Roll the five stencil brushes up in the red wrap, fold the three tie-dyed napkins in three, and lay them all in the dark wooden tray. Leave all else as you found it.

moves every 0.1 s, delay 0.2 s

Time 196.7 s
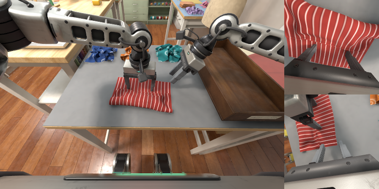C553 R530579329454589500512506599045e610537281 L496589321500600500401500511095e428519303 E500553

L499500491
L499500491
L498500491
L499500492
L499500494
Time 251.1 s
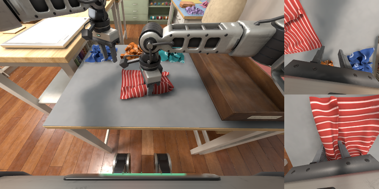C553 R505589319500600500473500596041e575529303 L461573353500600500413500550045e414517298 E500553

hold
hold
hold
hold
hold
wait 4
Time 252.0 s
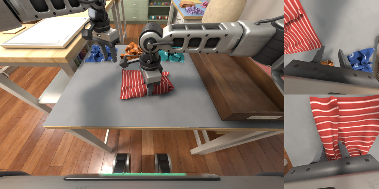C553 R505589319500600500473500596041e575529303 L461573353500600500413500550045e414517298 E500553

hold
hold
hold
hold
hold
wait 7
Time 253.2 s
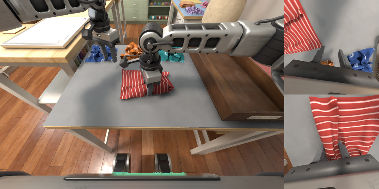C553 R505589319500600500474500596041e575529303 L461573353500600500413500550045e414517298 E500553

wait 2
R500500499499502500500
R500499498499504500500
R500499496500505500500
R500499496500506500500
R500500496500506500500
R500500495500506500500
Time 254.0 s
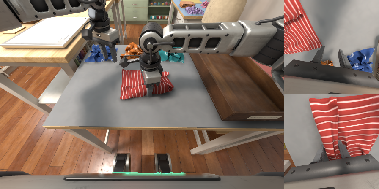C553 R505588318500600500481500598041e575529303 L461573353500600500413500550045e414517298 E500553

R500500494500506500500
R500500494500505500500
R500500495500505500500
R500500496500506500500
R500500497500506500500
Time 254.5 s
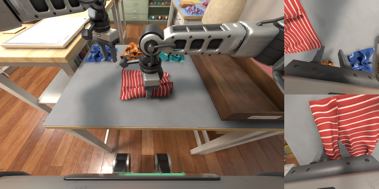C553 R505588315500600500492500600041e576529303 L461573353500600500413500550045e414517298 E500553

R500500498500505500500
R500501499500503500500
hold
hold
hold
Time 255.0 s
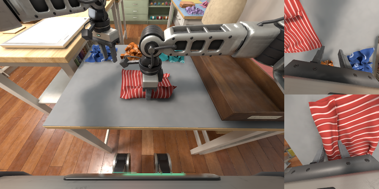C553 R505588314500600500499500600041e576529303 L461573353500600500413500550045e414516298 E500553

hold
hold
hold
hold
hold
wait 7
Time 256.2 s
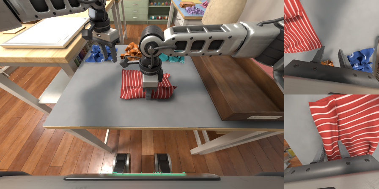C553 R505588314500600500499500600040e576529303 L461573353500600500413500550045e414517298 E500553

hold
hold
hold
hold
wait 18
R500500499499501500510
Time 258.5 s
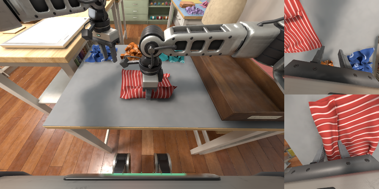C553 R505588314500600500499500600040e576529303 L461573353500600500413500550045e414517298 E500553

R500500499499501499514
R500500499
R500497500500500500500
R501488500
R501479501
R501475501
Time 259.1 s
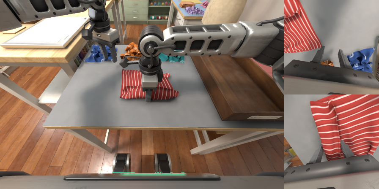C553 R505587313500600499500501600054e576528303 L461573353500600500413500550045e414517298 E500553

R502475503500500500497 L501500500
R508482509 L503501500
R516489517500500500496 L505503499500501500500
R524494526 L509505498
R530495532500500500497 L513507498500501500500
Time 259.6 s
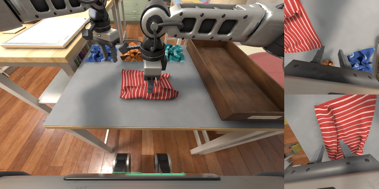C553 R508576317500600499500501600049e579523302 L462573353500600500413500550045e415517299 E500553

R531497533 L516508498500502500500
R528499532 L517509497500502500497
R523503528 L516508496
R518507523 L515508497500501500500
R513509518 L512506498
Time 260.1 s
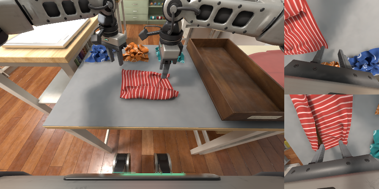C553 R523574334500600499500501600046e586523299 L470577352500600500415500552042e419519301 E500553

R510509514500500500497 L509505498500501500500
R505505508500500500497 L505503499
hold
R500500500
hold
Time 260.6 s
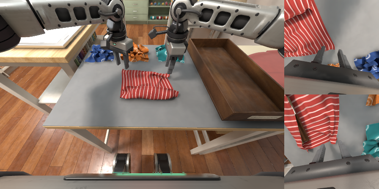C553 R528578341500600499500501600043e586525299 L475580351500600500416500554042e422520302 E500553

hold
hold
R501505500501503500500 L505504499499502500500
R503510501501507499500 L510508498499503500497
R504513501500508499500 L511511498500503500500
R503514502501507500500 L509512499
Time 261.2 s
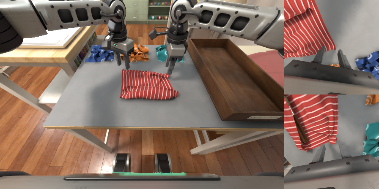C553 R529580341500600500505500600043e587526299 L477582350500600499417500556039e424521302 E500553

R502514501501505500500 L507512499500501500500
R502513500 L504511499
R501511500500501500500 L501509500
R500509500 L501507500
R500505500500501500500 L501504500
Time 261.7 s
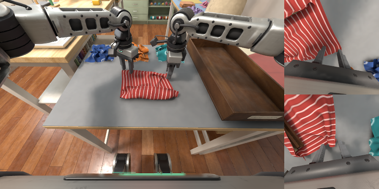C553 R530587342501600500513499599043e588529298 L480588350500600500418500557039e426524303 E500553

R500502500
L500500500500500499497
L500500500500500499509
L500500500500500500500
hold
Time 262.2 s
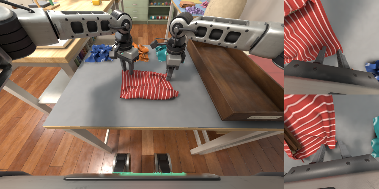C553 R530588342501600500514499599043e588530298 L480589350501600500418501557038e426524303 E500553

hold
hold
R501500500500500501489
R502500499499500501479
hold
R501500500500500500500
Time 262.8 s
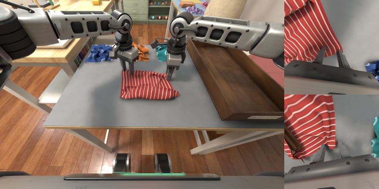C553 R531588342500600500513500599022e588530298 L480589350500600500418500557038e426524303 E500553

R500500500500500500490
R500500500
hold
hold
R500500500500500500494
R500500500500500500494
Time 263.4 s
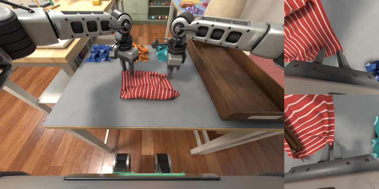C553 R531588342500600500513500599012e588530298 L480589350500600500418500557038e426524303 E500553

hold
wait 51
L500501500
L500502500
L500503500
L500503500
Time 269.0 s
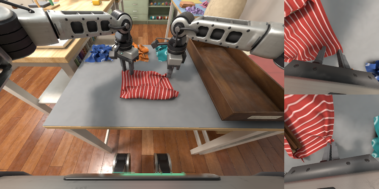C553 R531588342500600500513500599003e588530298 L480589350500600500418500557038e426525303 E500553

L500504500500500500492
hold
R500500500500500500495
hold
L500504499499500500493
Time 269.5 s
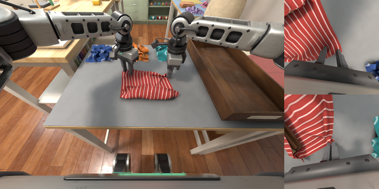C553 R531588342500600500513500599003e588530298 L480590350500600500418500557030e426525304 E500553

hold
hold
L500503499
L500503499500500500493
hold
L500504499
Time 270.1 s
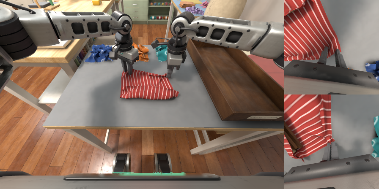C553 R531588342500600500513500599002e588530298 L480590350500600500418500557018e426525304 E500553

hold
L500504499499500500493
hold
hold
hold
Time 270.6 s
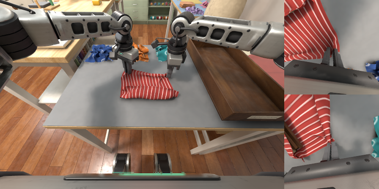C553 R531588342500600500513500599002e588530298 L480590350500600500418500557011e426525304 E500553

L500504500500500500494
L500503500500500500494
L499504500
L499504500499500500500
hold
L499503500
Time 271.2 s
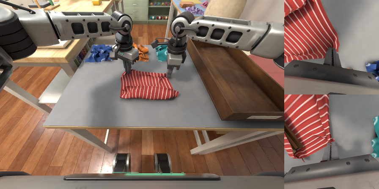C553 R531588342499600500513500599002e588530298 L481590350500600500418500557003e426525304 E500553

hold
hold
L499504500
hold
hold
hold
hold
L499503500
hold
hold
L499504500
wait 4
L499503500
hold
L499504500
hold
hold
L499503500
hold
L499504500
hold
hold
hold
L499503500
hold
L499504500
hold
hold
hold
L499503500
hold
L499504500
hold
hold
hold
L499503500
hold
L499504500
hold
hold
hold
L499503500
hold
hold
hold
R501493502500499500500e500492500 L499496498e500501501
R502485503500498499500 L500488496e496493498
R502478503500498499500 L500480494501499500500
R502475501501497500500 L500477493
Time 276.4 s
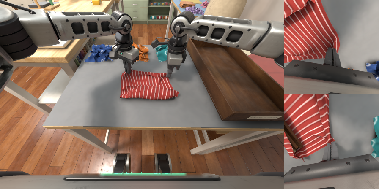C553 R531586342499600500512500599002e588527298 L481588349500600499418501557003e426524303 E500553

R502473499502497500500 L501476489502500501500
R502472495503497499500 L502475485504500501500
R502472491504497499500 L502475482504500500500
R502473487505497500500 L502477478504500500500
R502476480505496500500 L502480473504500500500
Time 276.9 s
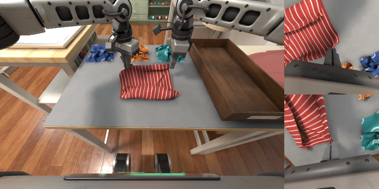C553 R532572341500600504507496600002e591521296 L481575343500600505418497557003e421516301 E500553

R503480474504496500500 L503483470504500500500
R502484472504497500500 L503486471504500500500
R501488475503497499500 L502490475504500500500
R501493485502498499500 L501495485
R500499495 L500498496
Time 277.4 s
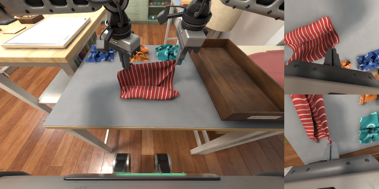C553 R533560329500599513500487599002e598516291 L483565328500599513418492557003e414509297 E500553

hold
hold
hold
hold
hold
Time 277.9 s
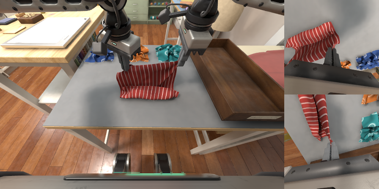C553 R533559326500599514499486599002e599516290 L483564326500599514418492556003e414509296 E500553

R501497493 L501498493501500500500e499495498
R501494485 L501495486502500500500e498491496
R501493480 L501493481502500500500
R500495477 L501495479502500500500
R500500474499500501500 L501500477502500500500
R500505471497500500500 L501504476502500500500
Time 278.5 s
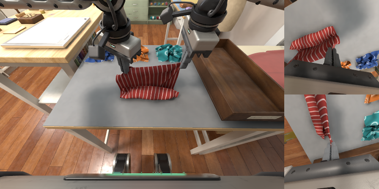C553 R533557318500599514499486599002e601515288 L484562318500599517418490556003e413506295 E500553

R500510470497500500500 L500508476502500500500
R500514471497500500500 L500511477502500500500
R500517473496500500500 L500514479
R500519477496500500500 L500516482
R500521481495500500500e502506499 L500517484
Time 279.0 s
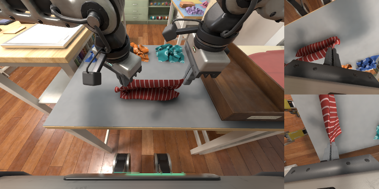C553 R534563302500600509500491600002e604517286 L484567305500598521418488556003e412506294 E500553

R500523483495500500500 L500518486
R500523486497500500500 L500519490499500500500
R500523490497500500500 L501519493498500500500e504507504
R501522493 L501519494497500500500e503507504
R501522495498499500500 L500519496
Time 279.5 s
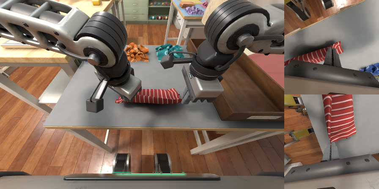C553 R534575293500600502500498600002e605522286 L484577298500598520418489556003e414510296 E500553

R500521498 L500518499499500500500
R500518501 L500516501
R500515502 L500513502
R500512502 L500510502
R500507501 L500505501
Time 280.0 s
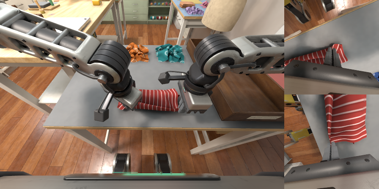C553 R534586292500600500499500600002e606528286 L484587298500599517418490556003e415515298 E500553

hold
hold
hold
R500500498500501501511 L499501500500500500513
R500501496500501501519 L499502499500500500526
R500501494499500500500 L500501498498500500500
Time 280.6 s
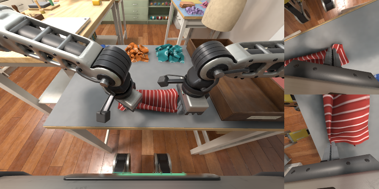C553 R534588293500600500499500600002e606529286 L484588298500598517418490556003e415516299 E500553

R500500493498500500500 L500500497496500500500
R500500492497500500500 L500500495496499500500
R500500491497500500500 L500500493497500500500
R500500490498500500500 L500500490497500500500
R500500490497500500503 L500499489496500500503
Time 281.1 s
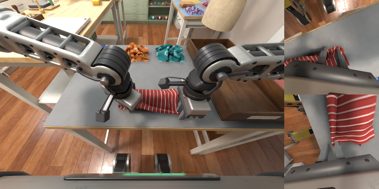C553 R534588289500600497500503600021e606530286 L484589296500599512417493556029e415517299 E500553

R500500491497500500500 L500499489496500500500
R500499493497500500503 L500498491497500500505
R500496496 L499495495497500500500
R499493500500500500505 L498491498496500500504
R497485502 L495483500496500500500
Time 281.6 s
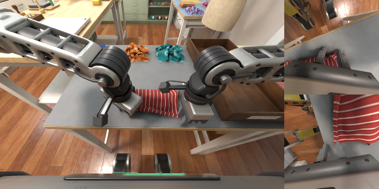C553 R534588284500600492500508600027e606530285 L484588291500600506418496557035e414517298 E500553

R496479504501500500506 L491478501497500500500
R494480507e495485504 L487479502498499500500
R492483510501500500506 L484483505498499500503e481490487
R488485515502500500500 L477486515499498500500
R484486520502500500507 L470488524500497500500
